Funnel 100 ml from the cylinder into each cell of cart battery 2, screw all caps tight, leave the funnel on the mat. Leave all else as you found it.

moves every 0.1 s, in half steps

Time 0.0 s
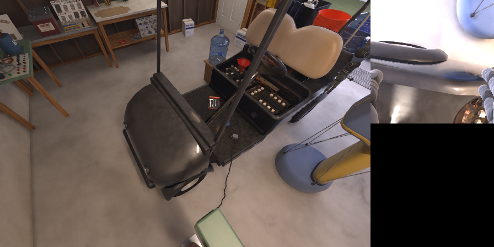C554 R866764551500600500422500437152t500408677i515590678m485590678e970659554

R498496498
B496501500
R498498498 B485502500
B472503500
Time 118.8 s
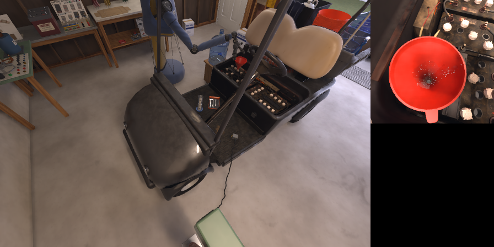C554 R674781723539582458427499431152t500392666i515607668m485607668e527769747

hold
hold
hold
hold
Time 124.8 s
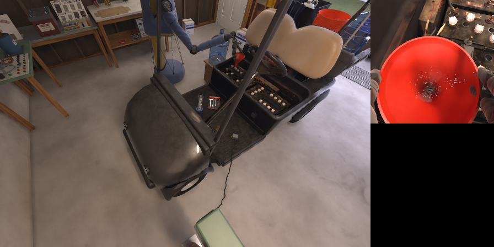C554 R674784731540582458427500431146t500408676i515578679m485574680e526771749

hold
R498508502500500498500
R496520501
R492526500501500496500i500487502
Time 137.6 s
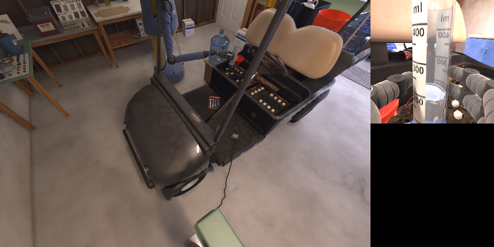C554 R647764699596502474474494404050t500461676i515533678m485534678e456777702

R532520533474498519500e539490499
R526524525474498519500e531488496
R521524520474500518500e529488497
R517520517477500516500
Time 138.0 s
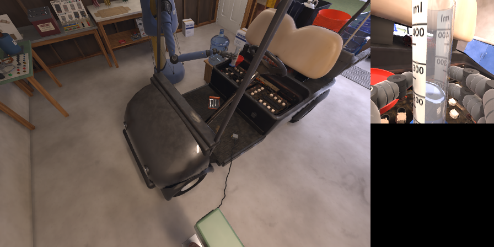C554 R654770704596510473477472407050t500461676i515533678m485534678e463775702

R513516515481500513500
R508508510486500510500
R503502507
hold
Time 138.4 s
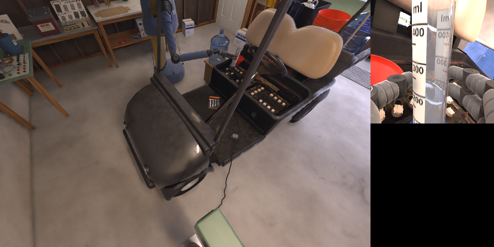C554 R656774706595514471479460411050t500461676i515533678m485534678e467774702

hold
hold
R494496501493498503500
R489498502486498508500
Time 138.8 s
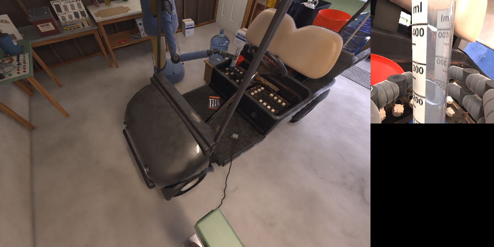C554 R656774706595515472480459411050t500461676i515533678m485534678e466773701

R493504503479500514500
R499510504472500519500e515480485
R499514504470500521500e517478483
R498516502470500521500e517480487
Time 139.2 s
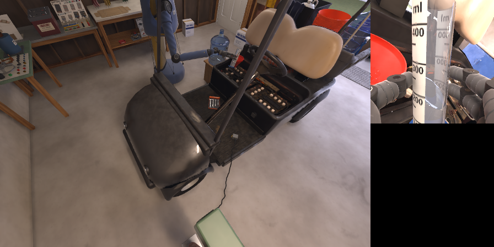C554 R655777706592521468487440421050t500461676i515533678m485534678e468769698

R498514500472500521500e516482489
R496514499472500521500e516480489
R494508499470500521500
R495496495470500521500
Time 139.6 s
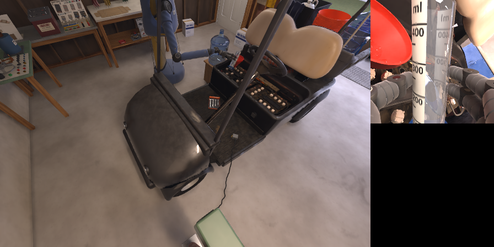C554 R654781706588528463498423437050t500460676i515533678m485533678e472765695

R496490497470500521500
R496486499470500521500
R496482499472500521500
R498476500472500521500e527468485
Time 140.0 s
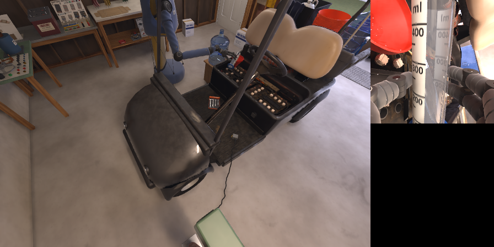C554 R653780705584532456511411456050t500460676i515533678m485533678e476760692

R498472500470500521500e531464486
R500474502472500519500e530470491
R499482504484500511500
hold
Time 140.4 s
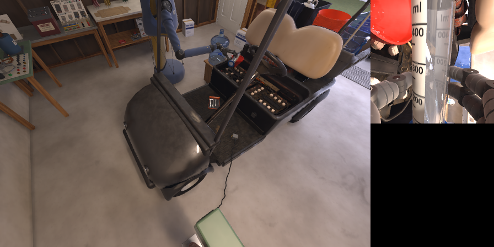C554 R653776704579534450523407473050t500460676i515533678m485533678e481753690

hold
hold
hold
R500496502498500502500
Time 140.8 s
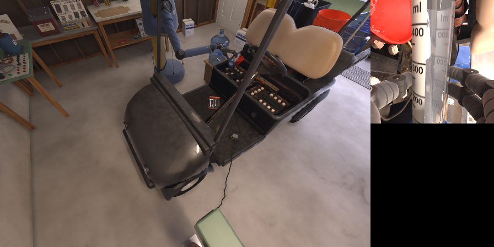C554 R653776704579534450523407473050t500460676i515533678m485533678e481753690

hold
hold
R498494502
hold
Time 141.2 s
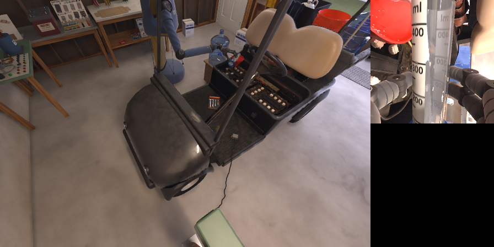C554 R653776704579534449524406473050t500460676i515533678m485533678e482753690

hold
hold
hold
hold
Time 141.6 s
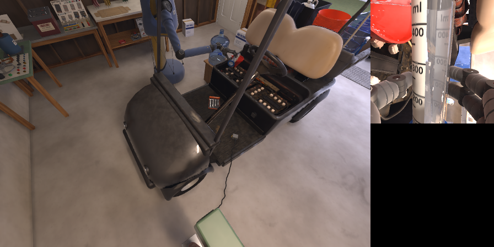C554 R653776704579534449524407473050t500460676i515533678m485533678e482753690

hold
R498496502502500498500
R498506502512500490500
R497514504524500482500
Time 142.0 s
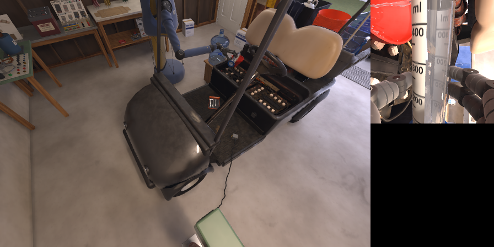C554 R653776704580534451520407469050t500460676i515533678m485533678e480754690

R499518504528500481500
R501514504528500481500
R499510504528500479500e477528512
R499508504528500479500e477524512
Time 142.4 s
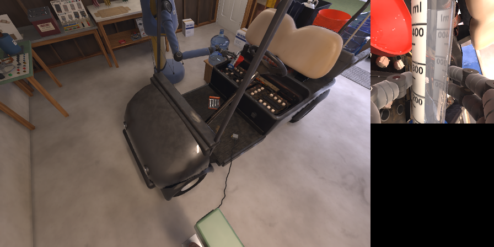C554 R654781705585532458506414449050t500460676i515533678m485533678e474762694

R501502506528500479500e481526515
R502494509528500479500
R503486507528500479500
R501476504528500479500
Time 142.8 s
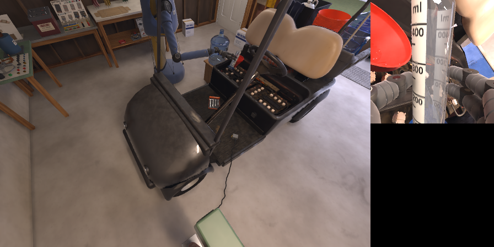C554 R655780706590526465493429430050t500460676i515533678m485533678e470768697

R499474504528500479500
R499474504528500479500e486516510
R498476502526500481500e486514510
R496478499524500482500e486516512
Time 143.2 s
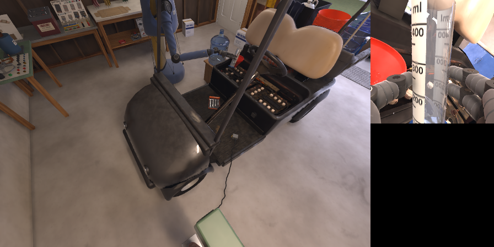C554 R655775707593519470484448416050t500460676i515533678m485533678e467772700

R498486500515500487500e492512509
R500492500505500495500
hold
R498496502
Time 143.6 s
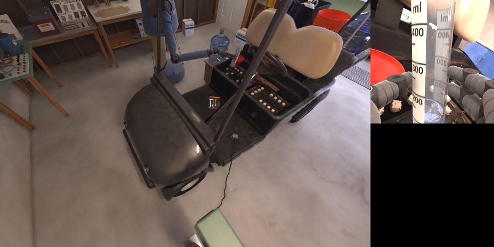C554 R655774706594516471481455413050t500460676i515533678m485533678e466773701

hold
hold
hold
hold
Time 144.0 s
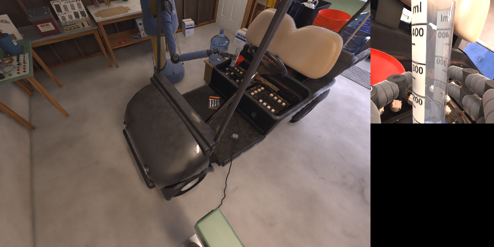C554 R655774706594516471481455413050t500460676i515533678m485533678e466773701

hold
hold
hold
hold
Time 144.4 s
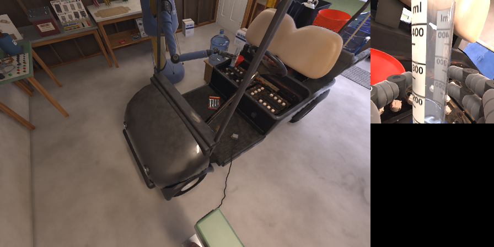C554 R655774706594516471481455413050t500460676i515533678m485533678e466773701

hold
hold
hold
hold
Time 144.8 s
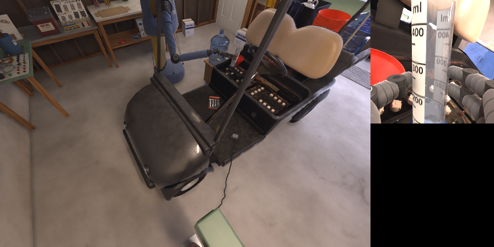C554 R655774706594516471481455413050t500460676i515533678m485533678e466773701

R499502504488500508500
R499510504477500516500
R499512504472500519500
R499514504470500519500
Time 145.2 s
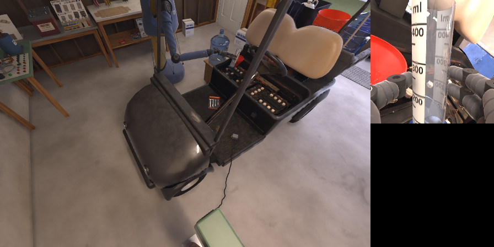C554 R655777707593521468486442420050t500460676i515533678m485533678e468771699

R498516502470500521500e517478487
R496516497470500521500e517476485
R496508497470500521500e517478487
R494500497472500521500e519480487
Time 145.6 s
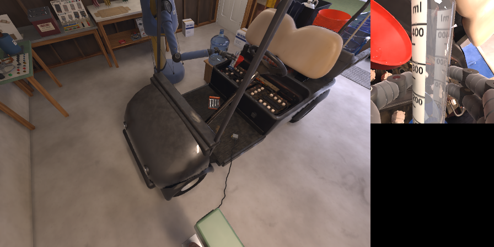C554 R654782706589527463497423436050t500460676i515533678m485533678e471766696

R494492497472500521500
R496488499470500521500
R498482500470500521500
R498478500472500521500e527468487
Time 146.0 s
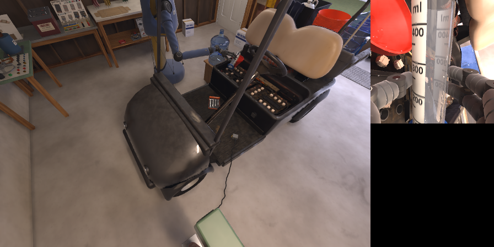C554 R654780705584532456510411455050t500460676i515533678m485533678e476761693

R496476499472500521500
R498474500472502519500
R500482502481500513500
hold
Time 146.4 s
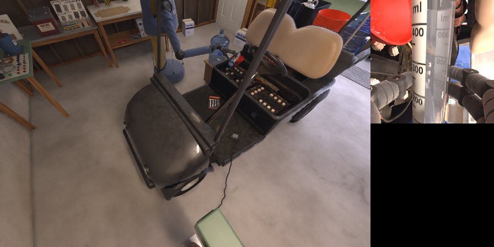C554 R653776704580534450522407472050t500460676i515533678m485533678e481754690

hold
hold
hold
R499496504502502498500
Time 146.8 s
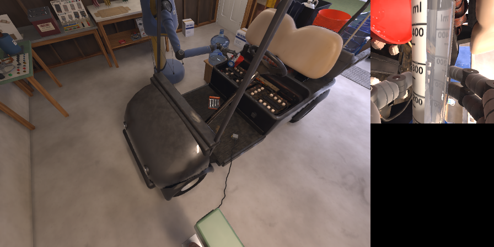C554 R653776704580534450522407472050t500460676i515533678m485533678e481754690

R497504504512502490500
R498514502523500484500
R500518502528500481500
R499514504528500479500e473530513
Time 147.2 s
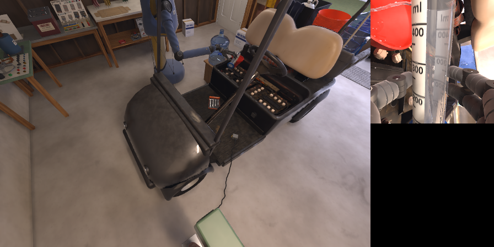C554 R654779705583533455513410457050t500460676i515533678m485533678e477760693

R499510504528500479500e475526512
R501504506528500479500e477528514
R502500509528498479500
R503492507528500479500
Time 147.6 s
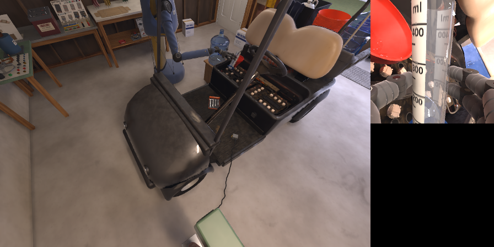C554 R654782706588529462499422438050t500460676i515533678m485533678e472766696

R501482504528500479500
R501478506528500479500e486518512
R499474504528500479500e486516510
R498476502526500481500e486516512
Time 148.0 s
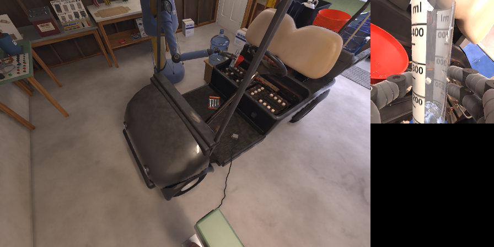C554 R655778707592522468487439422050t500460676i515533678m485533678e468770699

R498484502514500488500
hold
hold
hold
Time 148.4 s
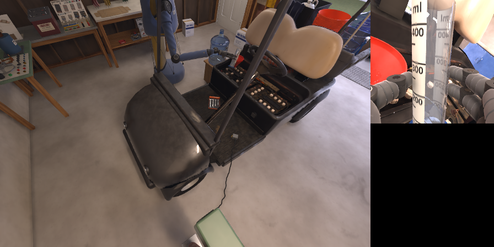C554 R655776707593520469485445418050t500460676i515533678m485533678e467772700

hold
hold
hold
hold
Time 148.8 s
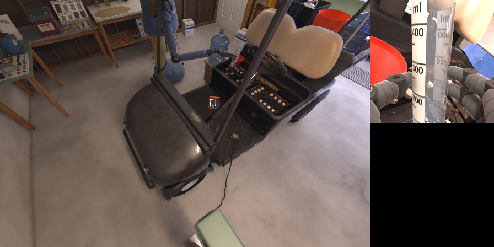C554 R655776707593520469484445418050t500460676i515533678m485533678e467772700

hold
hold
hold
hold
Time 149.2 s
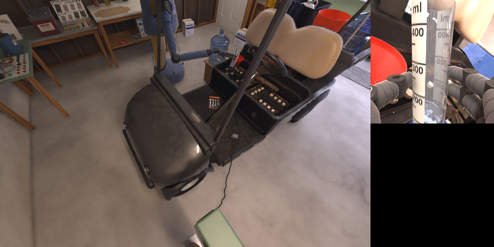C554 R655776707593520469484445418050t500460676i515533678m485533678e467772700

hold
hold
hold
hold
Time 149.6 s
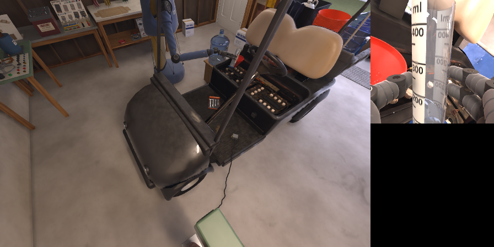C554 R655776707593520469484445418050t500460676i515533678m485533678e467772700

hold
hold
hold
hold
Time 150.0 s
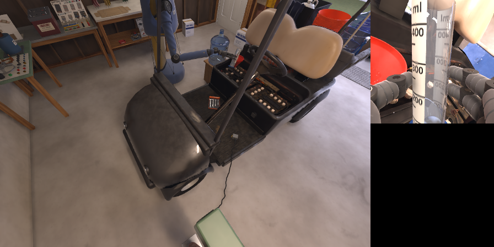C554 R655776707593520469484445418050t500460676i515533678m485533678e467772700

R496490499505500497500
R493484495510500492500
R487478491517500487500
R484474489521500484500
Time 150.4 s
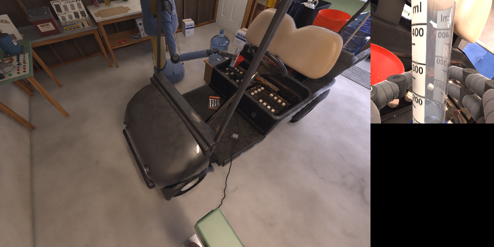C554 R653774705594517470481453414050t500460676i515533678m485533678e465773700

R482472488526500482500
R482468486528500481500e475510501
R480468486528500479500e475510501
R479468484526500479500
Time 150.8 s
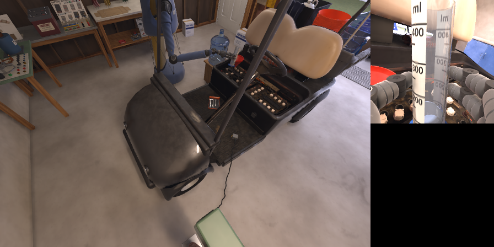C554 R650768702596509473476476406050t500460676i515533678m485533678e459775701

R472472476526500481500
R465474469526500481500
R455480461519504485500
R446484451510508490500e451498491
